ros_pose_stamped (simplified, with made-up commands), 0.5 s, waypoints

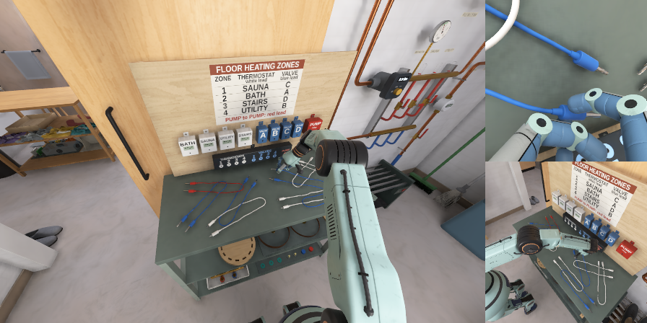R 621 -202 34, 20 39 -90, 42 79 44, 21, tips 0 28 102, 12 3 135, -13 5 135. Base. Camera 53 186 685, 72 -21 -66, -28 -96 0
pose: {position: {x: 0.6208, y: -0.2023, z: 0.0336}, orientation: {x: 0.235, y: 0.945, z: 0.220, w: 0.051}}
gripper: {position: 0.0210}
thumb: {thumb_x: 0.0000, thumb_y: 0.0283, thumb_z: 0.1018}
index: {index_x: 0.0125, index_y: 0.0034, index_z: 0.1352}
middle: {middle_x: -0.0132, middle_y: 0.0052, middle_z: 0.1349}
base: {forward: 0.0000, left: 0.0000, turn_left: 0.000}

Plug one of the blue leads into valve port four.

pose: {position: {x: 0.6234, y: -0.2022, z: 0.0526}, orientation: {x: 0.272, y: 0.936, z: 0.218, w: 0.059}}
gripper: {position: 0.0056}
thumb: {thumb_x: 0.0000, thumb_y: 0.0284, thumb_z: 0.1017}
index: {index_x: 0.0050, index_y: 0.0029, index_z: 0.1319}
middle: {middle_x: -0.0045, middle_y: 0.0040, middle_z: 0.1305}
